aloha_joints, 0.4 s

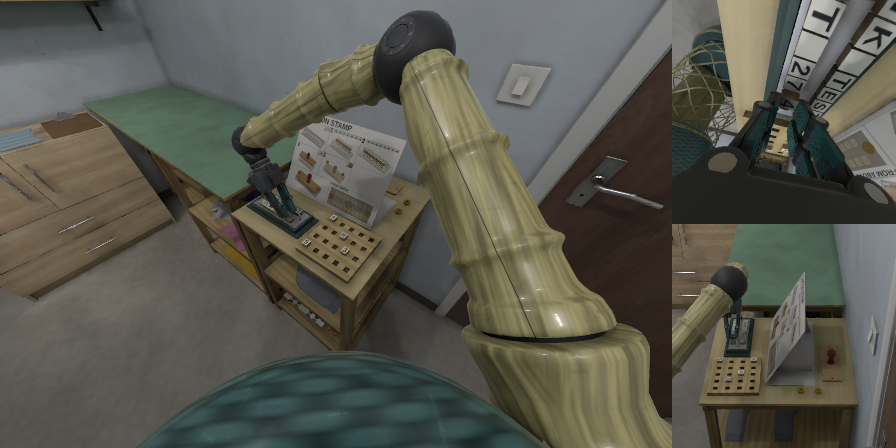R joints 119 -4 48 79 -41 -87 10, 698 113 68, -32 -36 -88, 74 -68 0, 21. Torso joints 516. Head -5 46. Camera 131 -7 566, 70 -6 -71, -8 -100 0
[2.084, -0.073, 0.831, 1.386, -0.711, -1.526, 0.177, 0.19, 0.516, -0.083, 0.795]

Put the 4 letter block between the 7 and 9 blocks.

[2.073, -0.073, 0.829, 1.387, -0.718, -1.517, 0.180, 0.10, 0.516, -0.083, 0.795]
